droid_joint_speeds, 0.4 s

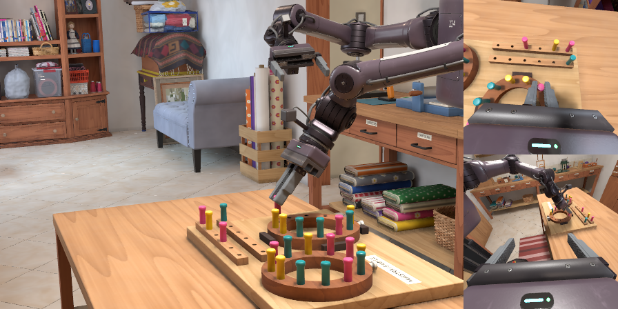R joints 79 54 -67 95 -63 50 -129, 459 -78 1149, -20 89 -40, 98 19 -5, 110. L joints 87 67 -101 101 -49 -31 -50, 578 362 939, 60 17 -79, 27 -96 0, 13. Torso joints 738. Camera 732 1787 1303, -4 -98 -19, -100 5 -3

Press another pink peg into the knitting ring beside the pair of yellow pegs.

[0.00, 0.00, 0.00, 0.00, 0.00, 0.00, 0.00, 0.00, -0.08, -0.01, -0.04, -0.03, 0.13, -0.02, -0.05, 1.00, 0.000]
